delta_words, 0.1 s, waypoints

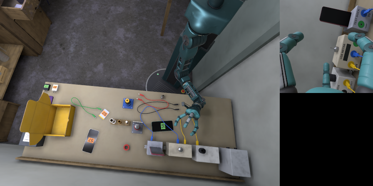R 290 886 50, -58 0 -82, 21 97 -14, 111, tips 0 -66 153, 56 32 153, -53 31 153. Base. Camera 1072, 1 95 30, 100 -1 0

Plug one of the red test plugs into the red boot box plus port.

R down 1 tipnear 22 cw 1 tipright 31 close 23t500509500i489494500m513492500 B500500500
